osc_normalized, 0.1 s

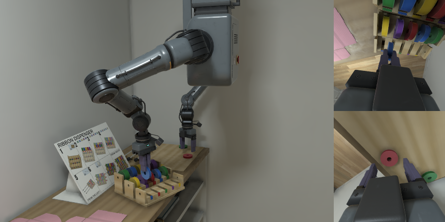R 226 -438 63, 0 0 -100, 87 -49 0, 76. L 277 128 150, -2 -5 -100, -47 -88 5, 12. Base. Camera -230 1409 677, 29 -94 -20, -96 -29 -3

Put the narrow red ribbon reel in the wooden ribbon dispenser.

[0.000, 0.000, 0.000, 0.000, 0.000, 0.000, -0.62, -0.010, 0.049, -0.054, 0.021, -0.007, 0.000, 1.00, 0.000, 0.000, 0.000]
